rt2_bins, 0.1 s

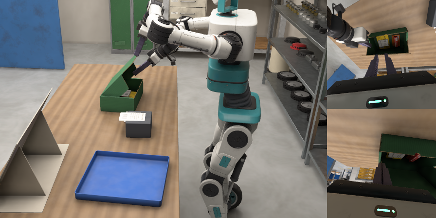R 529 -89 123, 75 3 -66, -3 100 2, 2. L 486 32 282, 37 -22 -90, 5 97 -22, 24. Base. Camera 58 1769 868, 15 -88 -45, -98 -18 2

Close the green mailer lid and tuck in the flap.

0 128 128 128 128 128 128 255 128 128 125 128 127 128 207 128 128 128
